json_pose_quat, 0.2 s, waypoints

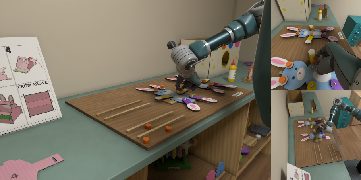R 518 -341 51, 55 -16 -82, -26 -96 1, 5, tips 16 32 124, 15 62 125, 6 44 67, -10 41 60, -21 40 54. Base. Camera 19 417 312, 69 -66 -30, -69 -72 1
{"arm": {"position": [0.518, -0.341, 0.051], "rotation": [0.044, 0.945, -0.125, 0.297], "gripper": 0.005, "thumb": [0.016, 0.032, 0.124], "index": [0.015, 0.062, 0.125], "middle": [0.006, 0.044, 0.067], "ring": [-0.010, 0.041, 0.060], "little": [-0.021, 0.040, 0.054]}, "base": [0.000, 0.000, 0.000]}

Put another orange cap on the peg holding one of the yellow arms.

{"arm": {"position": [0.520, -0.341, 0.043], "rotation": [0.044, 0.946, -0.124, 0.297], "gripper": 0.000, "thumb": [0.016, 0.036, 0.123], "index": [0.016, 0.058, 0.124], "middle": [0.006, 0.044, 0.066], "ring": [-0.010, 0.042, 0.058], "little": [-0.021, 0.041, 0.053]}, "base": [0.000, -0.001, -0.001]}
